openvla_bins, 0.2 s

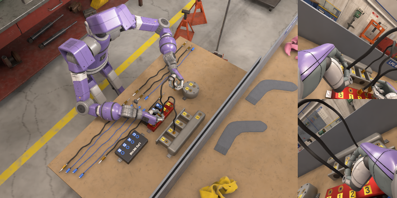R 83 91 1778, 76 -25 61, 58 69 -44, 0, tips 18 38 105, 19 56 108, 6 44 63, -10 43 56. L 155 -57 1804, -37 92 -12, -91 -33 24, 0, tips 18 -37 105, 19 -55 107, 7 -44 63, -10 -42 56. Base. Camera 1639, -3 -55 -84

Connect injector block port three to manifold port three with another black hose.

128 130 131 129 129 129 0 128 128 128 128 128 128 128 128 128 128 128 128 128 128 128 128 128 128 0 128 128 128 128 128 128 128 128 128 128 128 128 128 128 128
